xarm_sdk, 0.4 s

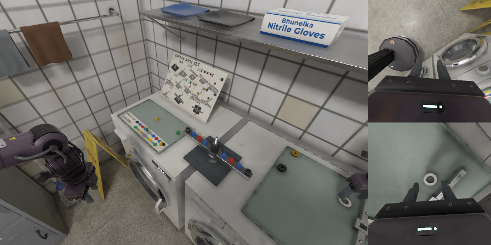R 466 -579 55, 0 0 -100, 1 -100 0, 57. L 363 370 77, 0 1 -100, 98 18 0, 38. Base. Camera 138 8 678, 72 8 -69, 11 -99 0
right.set_servo_cartesian([466.2, -579.0, 55.2, 180.0, -0.2, 0.5])
right.set_gripper_position(437)
left.set_servo_cartesian([362.6, 369.6, 77.1, -179.8, -0.5, 100.4])
left.set_gripper_position(293)
base.move(0.0, 0.0, 0.0)

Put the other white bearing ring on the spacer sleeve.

right.set_servo_cartesian([465.9, -580.2, 46.5, 180.0, -0.2, 0.5])
left.set_servo_cartesian([362.5, 369.8, 77.1, -179.9, -0.5, 100.4])
base.move(0.1, 0.0, 0.0)
